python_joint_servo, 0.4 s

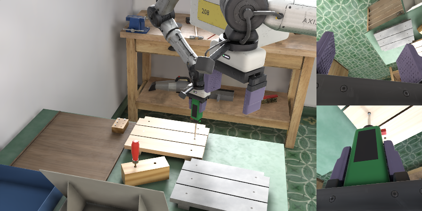R joints -26 52 -77 114 -18 -60 76, -77 -244 217, 0 0 -100, 26 -97 0, 42. L joints 108 71 -97 107 99 -98 37, 461 409 732, 0 0 -100, 0 -100 0, 94. Torso joints 752. Base. Camera 979 855 1088, -53 -69 -50, -80 60 2
right.servo_j([-0.451, 0.907, -1.342, 1.987, -0.311, -1.049, 1.319])
right.gripper.move(0.042)
left.servo_j([1.892, 1.237, -1.691, 1.875, 1.727, -1.714, 0.644])
left.gripper.move(0.094)
torso.move(0.752)
base.move(0.000, 0.000, 0.000)

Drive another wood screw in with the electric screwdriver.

right.servo_j([-0.444, 0.894, -1.339, 1.956, -0.302, -1.029, 1.323])
right.gripper.move(0.032)
left.servo_j([1.894, 1.236, -1.690, 1.874, 1.727, -1.717, 0.642])
